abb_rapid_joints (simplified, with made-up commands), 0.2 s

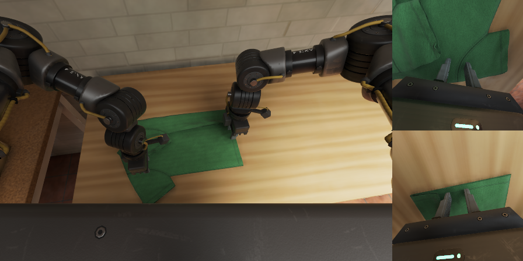R joints 85 18 -110 105 -70 -10 76, 456 -135 31, 0 0 -100, -99 -15 0, 32. L joints 85 20 -119 132 -69 -24 -63, 329 171 30, 0 0 -100, -99 -15 0, 33. Torso joints 759. Base. Head 0 60. Camera 117 0 637, 50 0 -87, 0 -100 0
T_ROB_R: MoveAbsJ [84.5,18.5,-109.8,104.5,-70.3,-10.2,76.2], v10, fine, tool0;
T_ROB_R: g_MoveTo 31.8;
T_ROB_L: MoveAbsJ [85.0,20.1,-119.1,132.0,-69.4,-23.8,-62.6], v10, fine, tool0;
T_ROB_L: g_MoveTo 33.0;
Set_torso [758.6];
Set_base [0.0,0.0,0.0];
Set_head [0.0,60.3];

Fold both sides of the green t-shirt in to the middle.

T_ROB_R: MoveAbsJ [84.2,18.4,-110.1,104.2,-69.9,-10.5,76.0], v80, fine, tool0;
T_ROB_L: MoveAbsJ [84.7,20.1,-119.4,131.7,-69.1,-24.2,-62.9], v80, fine, tool0;
Set_torso [770.1];
Set_head [-0.2,60.2];
